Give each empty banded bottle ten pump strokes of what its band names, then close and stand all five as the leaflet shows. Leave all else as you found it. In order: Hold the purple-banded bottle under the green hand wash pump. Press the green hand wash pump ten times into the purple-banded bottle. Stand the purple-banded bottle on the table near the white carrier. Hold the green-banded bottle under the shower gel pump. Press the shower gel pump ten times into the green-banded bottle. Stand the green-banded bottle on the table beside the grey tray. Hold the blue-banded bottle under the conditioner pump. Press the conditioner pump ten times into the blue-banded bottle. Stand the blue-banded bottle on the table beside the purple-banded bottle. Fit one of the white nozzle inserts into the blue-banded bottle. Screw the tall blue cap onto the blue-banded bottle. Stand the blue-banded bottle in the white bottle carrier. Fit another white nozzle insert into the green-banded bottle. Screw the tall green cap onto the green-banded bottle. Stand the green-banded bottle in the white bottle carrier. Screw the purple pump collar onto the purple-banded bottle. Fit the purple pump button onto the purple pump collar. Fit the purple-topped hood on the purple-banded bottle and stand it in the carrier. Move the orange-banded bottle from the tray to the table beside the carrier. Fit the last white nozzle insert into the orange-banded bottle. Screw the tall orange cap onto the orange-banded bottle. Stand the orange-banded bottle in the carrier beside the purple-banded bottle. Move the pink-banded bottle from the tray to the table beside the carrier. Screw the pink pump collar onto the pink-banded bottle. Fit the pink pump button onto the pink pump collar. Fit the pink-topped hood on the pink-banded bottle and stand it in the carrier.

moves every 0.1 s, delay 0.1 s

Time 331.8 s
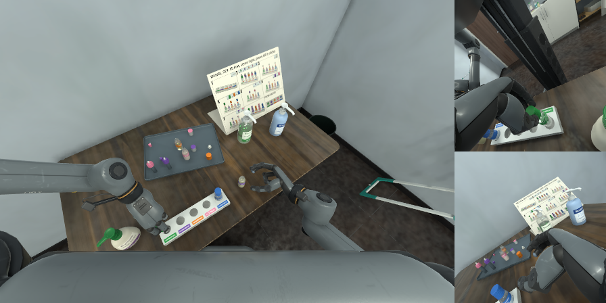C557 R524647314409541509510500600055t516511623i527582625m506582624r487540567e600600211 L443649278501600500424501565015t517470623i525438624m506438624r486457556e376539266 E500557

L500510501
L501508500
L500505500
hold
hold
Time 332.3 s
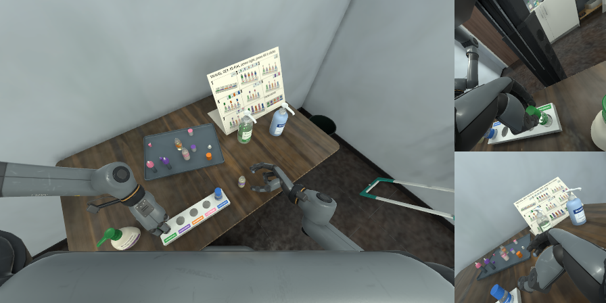C557 R524647314409541509510500600055t516511623i527582625m506582624r487540567e600600211 L443654278502600500424501565015t517470623i525438624m506438624r486457556e377542267 E500557

hold
hold
hold
hold
L500503500
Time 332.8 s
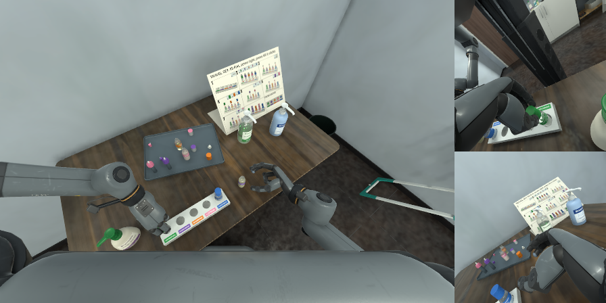C557 R524647314409541509510500600055t516511623i527582625m506582624r487540567e600600211 L443654278502600500424501565015t517470623i525438624m506438624r486457556e377542267 E500557

L500506500
L500506500
L500506500t501488497i500506498m500507497
Lt500496499i500502499m500503499
L500501499t500501500i500499500m500499500
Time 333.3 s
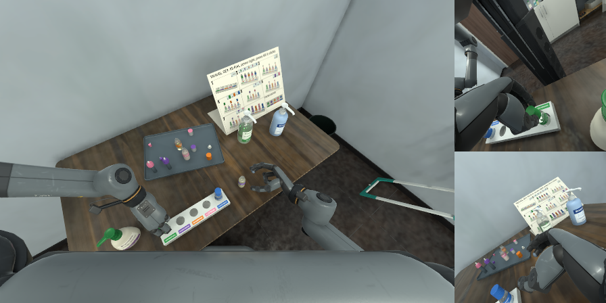C557 R524647314409541509510500600055t516511623i527582625m506582624r487540567e601600211 L443656278502600500424501565015t517470623i525438624m506438624r486457556e377544269 E500557

Lt500501500i500498500m500499500
Lt500501500i500498500m500498500
Lt500502500i500498500m500498500
Lt500505500i501495500m500493500r500501502
Lt500506500i501493501m500492500r500501505
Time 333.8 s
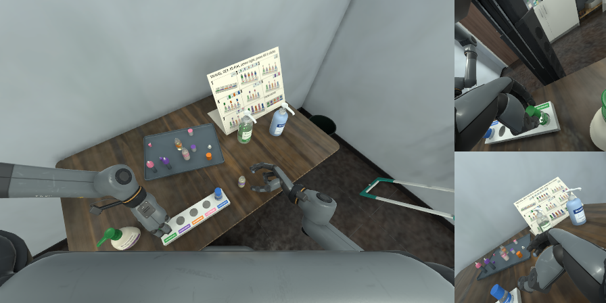C557 R524647314409541509510500600055t516511623i527582625m506582624r487540567e600600211 L443657278502600500424501565021t517472624i525435624m506436624r486457556e377544269 E500557

Lm500494500r500501505
Lr500501505
Li500499500r500501505
Lr500501504
L500499500t500501500i500499500m500499500r500501503
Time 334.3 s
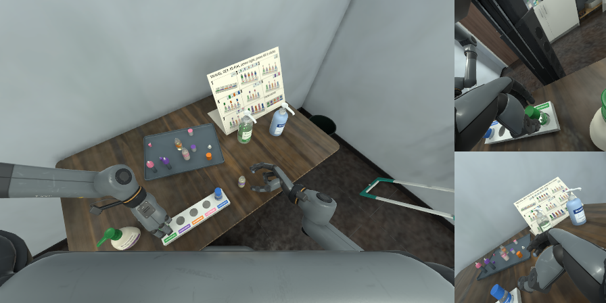C557 R524647314409541509510500600055t516511623i527582625m506582624r487540567e600600211 L443657278502600500424501565034t517478623i526428625m506428624r487459563e377544269 E500557

L500492500
L500484501500499500500t500501500
L500480502500494500500
L500481505500487500500
L498488516500480500500
